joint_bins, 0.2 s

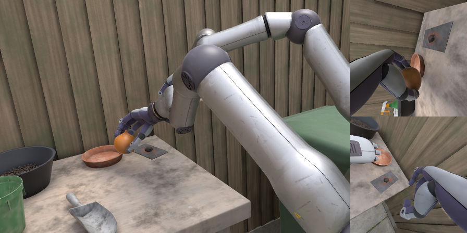R joints -16 30 82 -36 40 27, 634 -187 166, 0 1 -100, 100 9 0, 18, tips 17 23 115, 26 80 114, 6 36 98, -11 31 88. L joints -25 46 97 -116 42 69, 690 42 92, 46 54 -71, -83 54 -13, 66, tips 17 -8 137, 26 -90 138, 6 -91 138, -15 -85 134. Camera -14 672 448, 59 -75 -29, -80 -59 -9

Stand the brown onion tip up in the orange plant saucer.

128 128 128 128 128 128 45 128 128 128 128 128 128 128 128 128 128 128 128 136 146 86 138 103 98 124 128 128 128 128 128 128 128 128 128 128 128 128
